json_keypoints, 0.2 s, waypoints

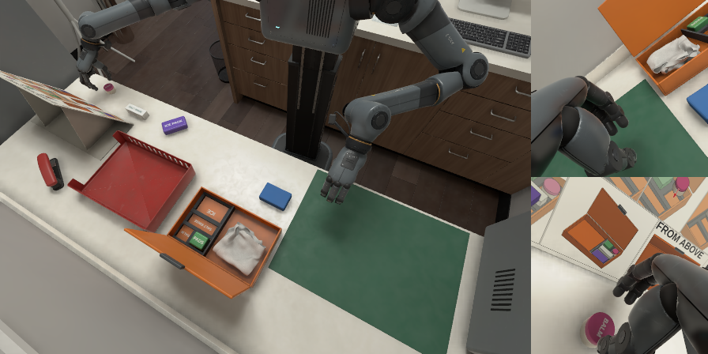R 331 -809 58, 0 0 -100, 92 -39 0, 54, tips 17 12 124, 27 81 125, 6 82 125, -13 40 67. L 498 227 128, 18 -2 -98, -98 9 -18, 27, tips 17 -25 123, 25 -68 124, 6 -69 125, -15 -69 121. Base. Camera 829 201 800, -40 -22 -89, -38 92 -5
{"right": {"points": [330.7, -809.3, 177.6, 296.8, -794.2, 57.7, 364.4, -823.2, 57.5], "thumb": [17.2, 11.8, 123.6], "index": [26.7, 81.4, 125.0], "middle": [5.6, 82.3, 124.5], "ring": [-13.1, 40.0, 66.9]}, "left": {"points": [476.3, 230.3, 246.4, 474.9, 229.5, 124.1, 520.9, 225.1, 132.6], "thumb": [16.8, -25.1, 123.5], "index": [25.5, -68.4, 124.4], "middle": [5.6, -68.8, 124.6], "ring": [-14.5, -68.7, 120.7]}, "base": [0.0, 0.0, 0.000]}

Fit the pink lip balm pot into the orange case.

{"right": {"points": [323.1, -803.5, 147.6, 289.8, -788.4, 27.4, 357.9, -817.3, 27.7], "thumb": [17.2, 11.5, 123.6], "index": [26.9, 81.5, 125.0], "middle": [5.6, 82.5, 124.6], "ring": [-13.1, 40.4, 66.9]}, "left": {"points": [476.7, 230.2, 246.7, 475.0, 228.8, 124.5, 520.5, 224.4, 132.7], "thumb": [16.7, -24.9, 123.5], "index": [25.7, -67.9, 124.5], "middle": [5.6, -68.3, 124.4], "ring": [-14.7, -68.0, 120.7]}, "base": [0.0, 0.0, -0.001]}
